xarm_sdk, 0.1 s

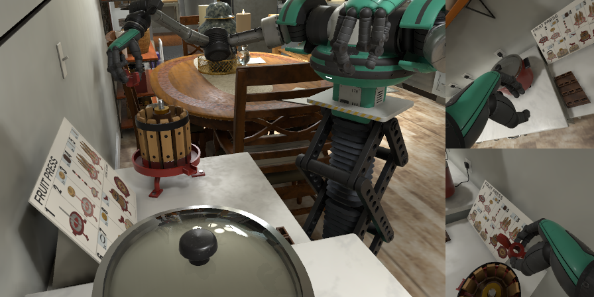R 617 -318 342, 5 38 -93, 100 4 7, 27, tips 15 25 124, 23 68 125, 6 66 124, -10 43 56, -22 42 51. L 537 312 455, -1 -1 -100, -96 27 1, 33, tips 15 -23 124, 23 -71 126, 6 -71 125, -10 -40 66, -22 -39 59. Base. Camera 1092 633 591, -58 -70 -42, -76 65 -3
right.set_servo_cartesian([616.6, -318.0, 342.0, 175.6, -21.9, 93.7])
right.set_gripper_position(235)
right.move_thumb(15.4, 25.5, 124.2)
right.move_index(23.3, 67.7, 125.3)
right.move_middle(5.8, 66.3, 124.5)
right.move_ring(-10.3, 42.8, 55.5)
right.move_little(-22.1, 42.0, 50.9)
left.set_servo_cartesian([536.7, 311.8, 455.5, 179.6, -0.8, -105.4])
left.set_gripper_position(295)
left.move_thumb(15.1, -22.5, 124.3)
left.move_index(23.4, -70.9, 125.6)
left.move_middle(6.2, -70.8, 125.4)
left.move_ring(-9.8, -40.1, 65.7)
left.move_little(-21.7, -39.2, 59.2)
base.move(0.0, 0.0, 0.0)

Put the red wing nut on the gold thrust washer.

right.set_servo_cartesian([569.3, -320.9, 315.7, 176.2, -22.3, 102.0])
right.set_gripper_position(104)
right.move_thumb(17.6, 42.1, 119.9)
right.move_index(22.1, 59.4, 123.2)
right.move_middle(5.7, 58.3, 121.6)
right.move_ring(-10.4, 43.0, 55.2)
right.move_little(-21.7, 42.0, 50.9)
left.set_servo_cartesian([536.5, 312.6, 455.7, 179.6, -0.8, -105.4])
left.set_gripper_position(298)
left.move_thumb(15.2, -22.5, 124.3)
left.move_ring(-9.9, -40.0, 65.3)
left.move_little(-21.5, -39.1, 59.3)
base.move(0.1, 0.0, 0.0)
